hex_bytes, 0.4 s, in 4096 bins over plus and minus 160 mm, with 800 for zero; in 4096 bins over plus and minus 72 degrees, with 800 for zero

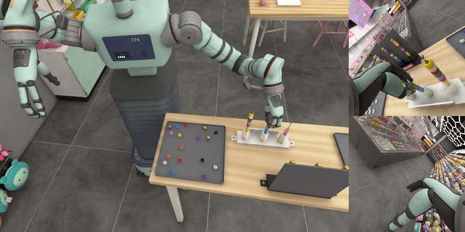R -323 341 348, 0 100 0, -3 0 -100, 81, tips 13 -10 103, 18 89 104, 3 90 105. L 287 668 475, 0 100 0, -27 0 96, 9, tips 13 -28 104, 20 -51 106, 5 -50 106. Base. Camera 1592, -7 78 62, 100 9 0

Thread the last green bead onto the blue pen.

8008008008008008000008008008008008008008008008008007F9804800800800CB17FF8298038047CF8068007C4801800800800
